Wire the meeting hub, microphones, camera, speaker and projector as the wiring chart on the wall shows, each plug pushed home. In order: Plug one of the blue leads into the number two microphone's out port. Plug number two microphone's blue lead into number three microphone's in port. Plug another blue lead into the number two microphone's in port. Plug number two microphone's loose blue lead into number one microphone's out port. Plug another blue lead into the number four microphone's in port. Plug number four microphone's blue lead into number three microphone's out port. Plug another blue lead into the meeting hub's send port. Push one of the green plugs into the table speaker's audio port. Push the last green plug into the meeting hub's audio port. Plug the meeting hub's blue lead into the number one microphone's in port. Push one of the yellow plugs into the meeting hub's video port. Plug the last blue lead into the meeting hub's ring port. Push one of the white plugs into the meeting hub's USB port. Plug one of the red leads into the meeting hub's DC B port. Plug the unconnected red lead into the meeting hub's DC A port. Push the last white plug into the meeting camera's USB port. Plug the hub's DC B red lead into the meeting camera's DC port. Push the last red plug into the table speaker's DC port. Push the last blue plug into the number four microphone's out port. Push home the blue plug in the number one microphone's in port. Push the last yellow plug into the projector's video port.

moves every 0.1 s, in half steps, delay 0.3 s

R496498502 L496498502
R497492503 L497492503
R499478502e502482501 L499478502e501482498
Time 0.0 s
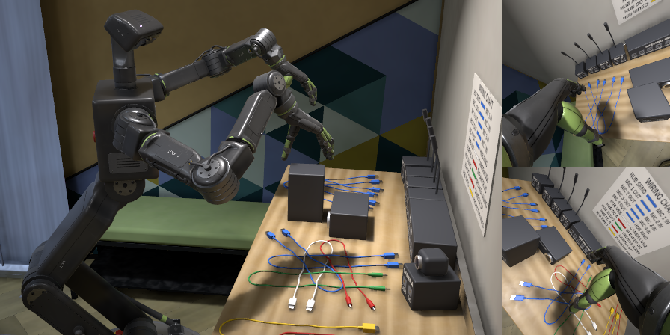C520 R536629619500600501598500519096t515488623i521606624m504606625r487607622l472604602e480624560 L536617707500600500402500481096t515512623i521394624m504394625r487393622l472396602e469593762

R499462502e500464500 L499462502e501464498
R497448500e502452501 L496448502e501452498
R496446502e503452503 L496446502e500452497
R496448502e503456503 L496450502e500456497
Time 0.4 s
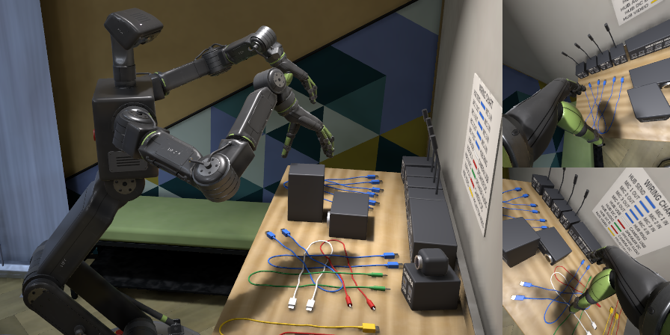C520 R536626619499600501598500519096t515488623i521606624m504606625r487607622l472604602e480622560 L536614707500600500402500481096t515512623i521394624m504394625r487393622l472396602e469592761

R496458502e503462503 L497460503e501464498
R499464502e502466501 L497464503e502466501
R499474502e497468497 L499474502e502470501
L497488500
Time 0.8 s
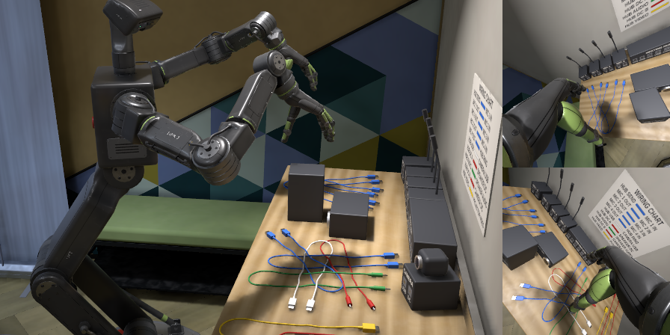C520 R536616619500600501598500519096t515488623i521606624m504606625r487607622l472604602e480612560 L536603707500600500402500481096t515512623i521394624m504394625r487393622l472396602e469582761

hold
hold
hold
hold
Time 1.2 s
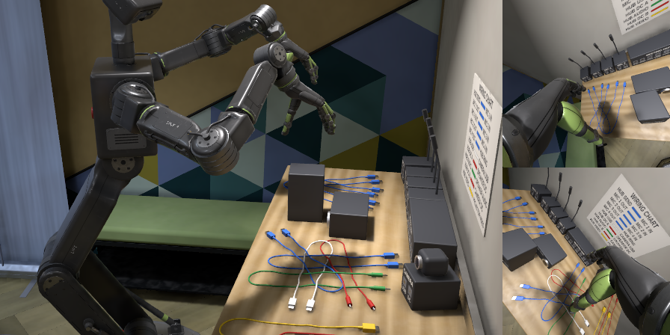C520 R537612619499600501598500519096t515488623i521606624m504606625r487607622l472604602e479606559 L536599707500600500402500481096t515512623i521394624m504394625r487393622l472396602e469575761

Ri500501500
Rt500495498i500507497m500503498r500501499
Rt498486493i500515491m500511494r500507496l500503498
Rt500480487i500521486m500519488r500514492l500508495
Rt500481485i500519485m500520485r500516490l498516487
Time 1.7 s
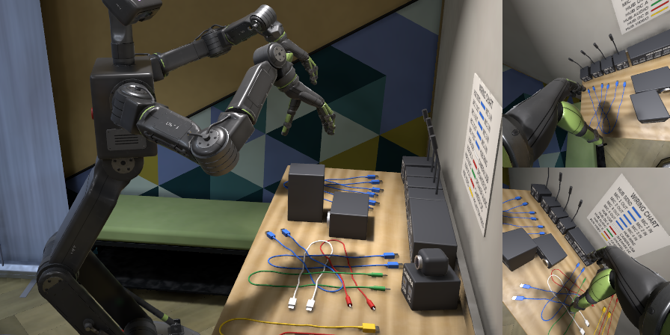C520 R536612619500600501598500519096t515488623i521606624m504606625r487607622l472604602e479606559 L536599707500600500402500481096t515512623i521394624m504394625r487393622l472396602e469576761

Ri500512489r500516488l498517484
Ri500505494r500511490
hold
Rr500503497l499503496
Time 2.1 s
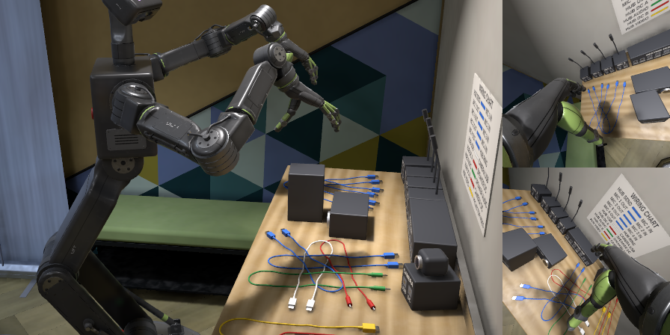C520 R536612619500600501598500519096t515466609i521627611m504626612r487622613l471616593e479606559 L536599707500600500402500481096t515512623i521394624m504394625r487393622l472396602e469576761

R499498507t500506506i500490509m500491508r500490509l501495506 Lt500491501i500509501m500509500r500510500l500507504
R509504521500502497500t500512510i500488510m500488510r500489510 Lt500489501i500512501m500512500r500512500l500509505
R520516538i500488509m500488509r500488509l501495505 Lt500487501i500513501m500512500r500512500l501509504
R534530559500504497500t500509506m500495504r500494504l501496504 Lt500488500i500511500m500512500r500512500l501510504
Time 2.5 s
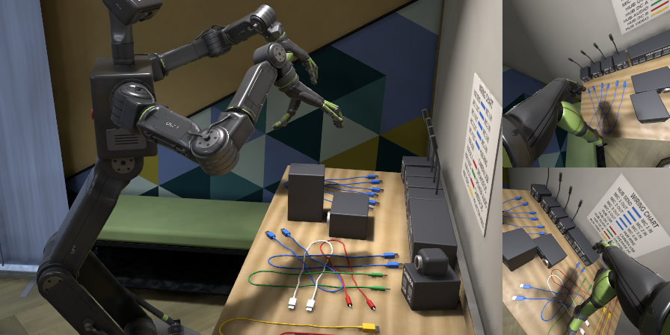C520 R536612619500600501598500519096t515464606i521629607m504630608r487630605l470623586e479606559 L536599707500600500402500481096t515512623i521395624m504394625r487393622l472396602e469576761

R539542574497504497500t501502503m500500499 Lt500488500i500511500m500512500r500512500l500508503
R538554581497504497500t501512505i500489504m500495501l500499501 Lt500488500i500510500m500512500r500512500l500517502
R534562580495502496500t500497497i500500501m500498501 Lt500488500i500511500m500512500r500512500l500513500
R528570577494500498500t500498498m500499502 Lt500489500i500512500m500512500r500512500l500509499
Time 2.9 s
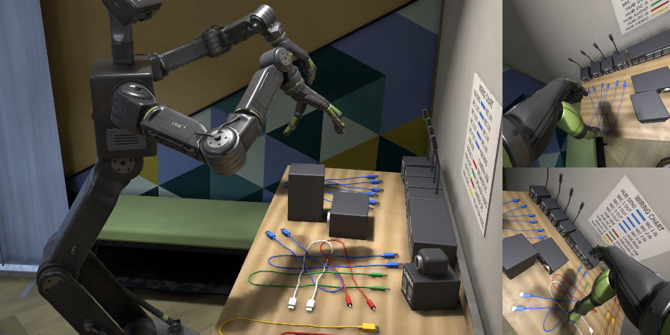C520 R542617628501600501599499517096t515477617i521616618m504618619r487617615l472614595e484608565 L536599707500600500402500481070t515496624i521412626m504410625r488410622l473408608e469576761

R524574573494498498500t500505501i500499500m500500501 Lt500491500i500512500m500512500r500512500l500509499
R519578570493498499500t500498500i500501499m500501500 Lt500491500i500512500m500512500r500511500l500510500
R515580571493498499500t500499500e515538566 Lt500490500i500506500m500505500r500505500l500505500
R512580574493500499500 Lt500497500i500505500m500505500r500504500l500504500
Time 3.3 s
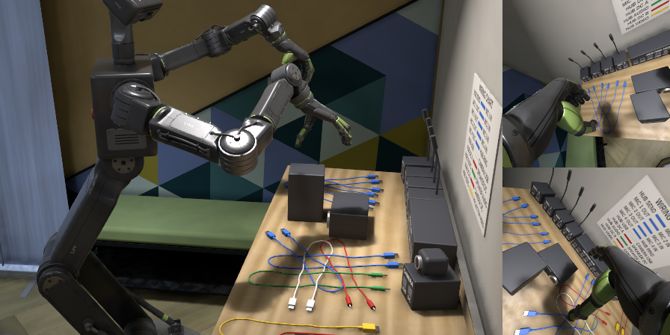C520 R550631645502600497599499516096t515478617i521615619m504616619r487617616l472614595e492613578 L536599707500600500402500481041t515482625i521426626m504426625r488426622l472424609e469576761

R504570578496506499500 Lt500496500m500502500
R489558586500514500500 Lt500493498i500506498m500504499
R470534583506524500500e511510573 Lt500498500i500500499m500501500
R453504570511534499500e513488559 Li500499500
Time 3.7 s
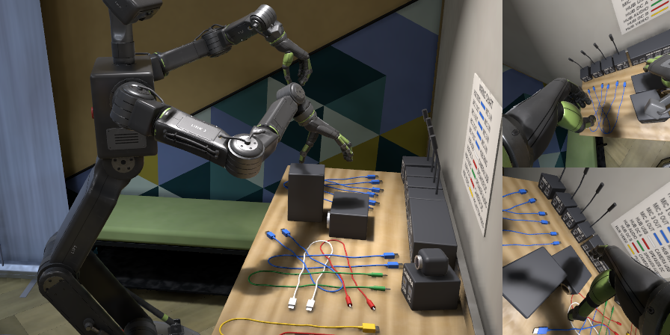C520 R554649660502600491599500516096t515478618i521615618m504617619r487617616l472614595e495620591 L536599707500600500402500481024t515473625i521435626m504434626r488434622l472432609e469575761

R448490550514536499500e513476540 Lt500502501m500499500
R461500530511526499500e509478521
R480514511506514500500e505488510
hold
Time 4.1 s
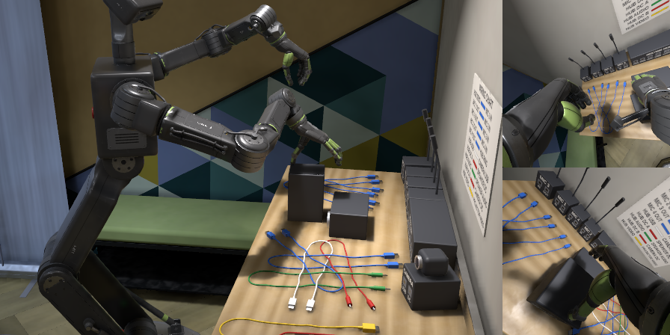C520 R548654676500600496600499496096t515478618i521615618m504617619r487617616l472614595e498622606 L536599708500600500402500481020t515471624i521436625m504436625r488435622l472433609e469575761

R497502500
hold
hold
hold
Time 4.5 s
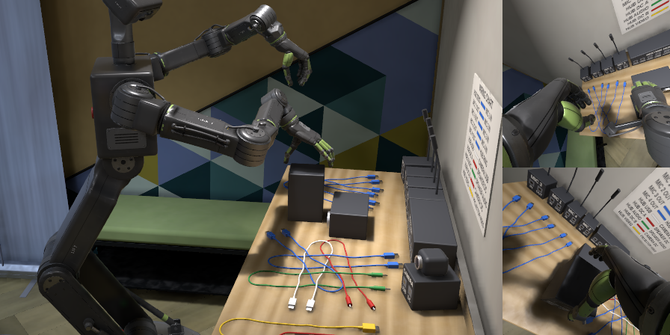C520 R544656679501600500599499486096t515478618i521615618m504617619r487617616l472614595e499619608 L536599707500600500402500481020t515471625i521436625m504436625r488435622l472433609e469576762

hold
L497498500
R497496497 L496496499
hold
L496496499
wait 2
R498508496e501494496
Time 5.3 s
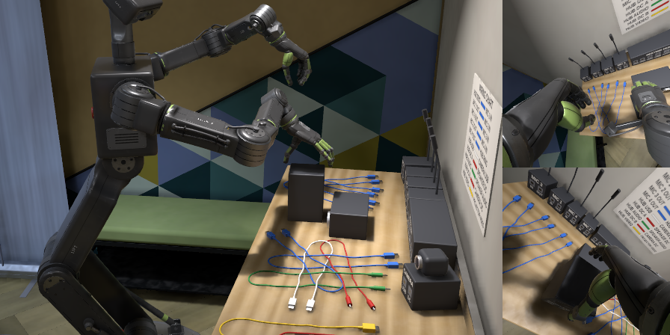C520 R544656679500600500599500487096t515478618i521615618m504617619r487617616l472614595e499619608 L536599707500600500402500481020t515471625i521436625m504436625r488435622l472433609e469575762

R498522493e502490491
R498526493e501496496
R498526496500500503500
R497524500
R497522500500500500500
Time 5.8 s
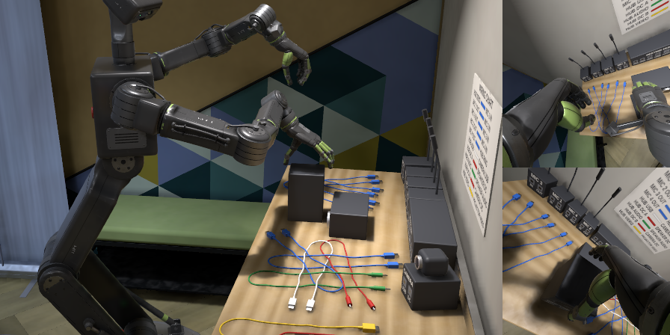C520 R544658679501600500599499487096t515478618i521615618m504617619r487617616l472614595e499618607 L536599708500600500402500481020t515471625i521436625m504436625r488435622l472433609e469575762

R497512500
hold
hold
hold
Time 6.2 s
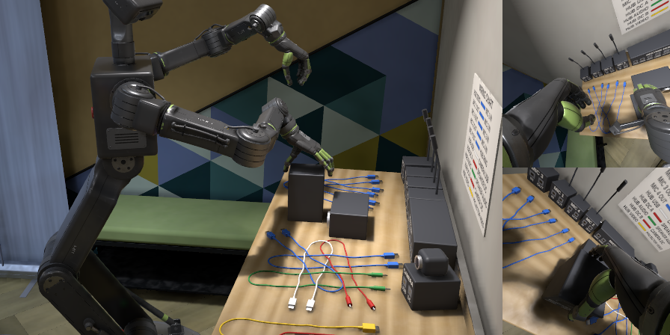C520 R544664678499600500599501487096t515478618i521615618m504617619r487617616l472614595e499620607 L536599707500600500402500481020t515471625i521436625m504436625r488435622l472433609e469575762

hold
Rt500505503i500495503m500495503r500495503l500495504
hold
Ri500495503m500495503r500495503
Rt500498499i501500500m500495503r500495503l500492505
Ri500500499m500495503r500495503
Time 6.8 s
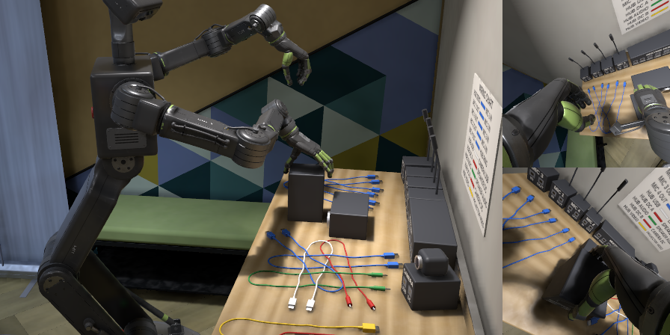C520 R544665678500600500599500487096t515480619i521613620m504614621r487615617l472611597e498620606 L536599707500600500402500481020t515471625i521436625m504436625r488435622l472433609e469575762

Rm500495503r500495502
Rt500500499m500495501r500495501l500501499
Ri500503499m500494500r500495500l500502499
Rr500494500
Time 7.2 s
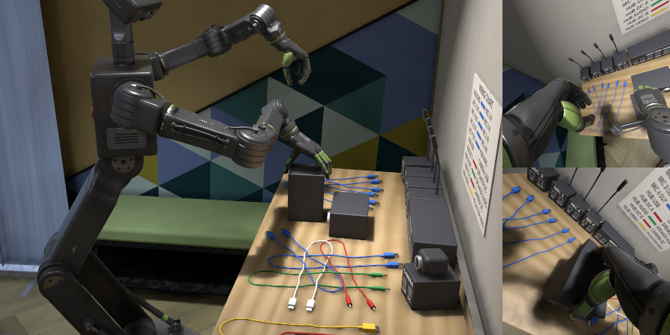C520 R544664678500600500599500487096t515478618i521612620m504608625r487608621l472604602e498620606 L536599707500600500402500481020t515471625i521436625m504436625r488435622l472433609e469575762

Rt500519506i500494502m500496501r500500501
Rt501538508i499483505m500490502r500501501l500497502
Rt502552504i499475506m500485502l500496502
Ri499479504m500480501r501488503l500496502
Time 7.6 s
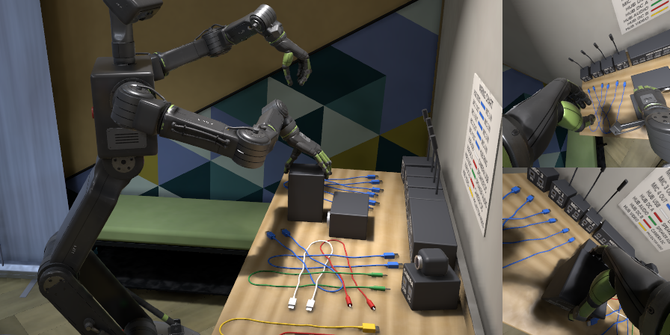C520 R544665678500600500599500487096t515479618i521615619m504605625r488604621l472606601e498620606 L536599707500600500402500481020t515471625i521436625m504436625r488435622l472433609e469575762

Rt502547501r501488503l500497502
Rm500478501l500498501
hold
Ri500479505l500496503
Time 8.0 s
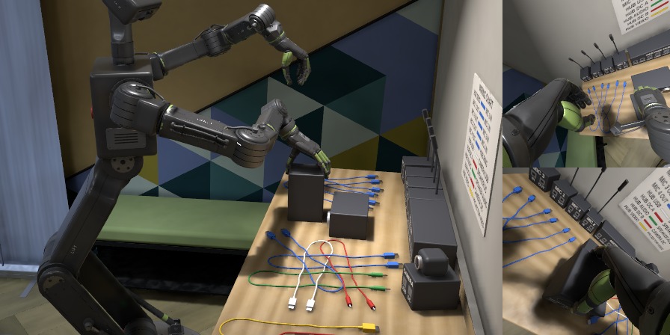C520 R543664678499600500599501488096t515487622i521608621m504607625r487607621l472606601e498620606 L535599707500600500402500481020t515471625i521436625m504436625r488435622l472433609e469575762

hold
hold
Rt499545500i500477505m501477501r501487503
hold
hold
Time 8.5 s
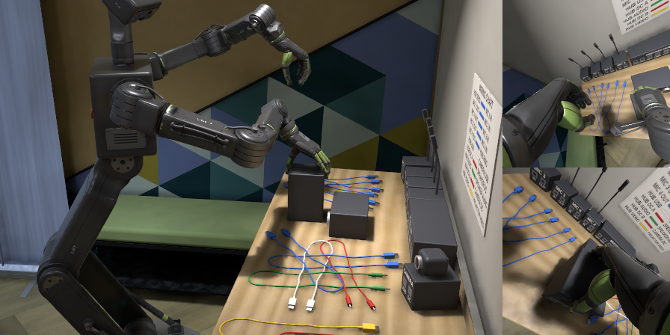C520 R543664678499600500599501488096t517488622i521610620m503608625r487608621l471606601e498620606 L535599707500600500402500481020t515471625i521436625m504436625r488435622l472433609e469575762

Rt497546500l501497502
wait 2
R502494507498498496500t496545500l500495503
R500486516498490496500
R498486530500482494500
R493486539501476496500
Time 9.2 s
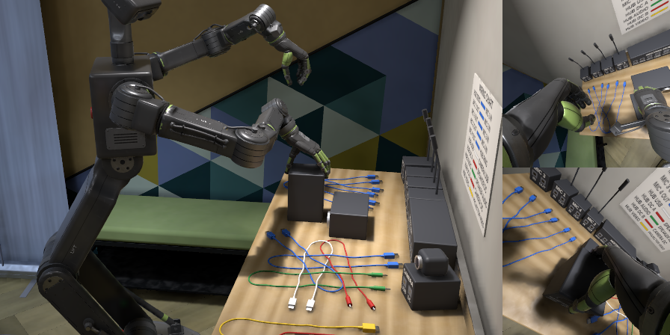C520 R543664678498600501599502488096t516487622i520610620m503608625r487608621l472606601e498620606 L535599707500600500402500481020t515471625i521436625m504436625r488435622l472433609e469575761

R485490545501472496500t494543500i501475506m502475501l501494503
R482492545501472498500
R483500535503480500500
R489502522503490500500t495542500l500495503
